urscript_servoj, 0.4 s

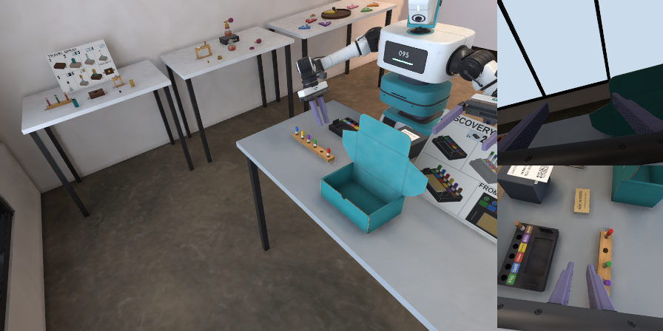R joints 62 33 -46 95 -95 97 -38, 489 -96 103, -1 45 -89, 100 1 -1, 26. L joints -7 52 49 131 -120 67 4, 481 472 308, 97 3 -23, 0 -99 -12, 128. Torso joints 342. Base. Camera 1302 870 875, -31 -72 -61, -86 49 -14
servoj([1.0876, 0.5749, -0.8111, 1.6500, -1.6561, 1.6894, -0.6591]) # right
rq_move(204) # right
servoj([-0.1188, 0.9012, 0.8495, 2.2794, -2.0990, 1.1625, 0.0682]) # left
rq_move(0) # left
set_torso([0.342])
set_base([0.000, 0.000, 0.0000])

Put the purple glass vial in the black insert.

servoj([1.1544, 0.4934, -0.8500, 1.3221, -1.7046, 1.6513, -0.8806]) # right
servoj([-0.1189, 0.9013, 0.8503, 2.2797, -2.0979, 1.1627, 0.0676]) # left
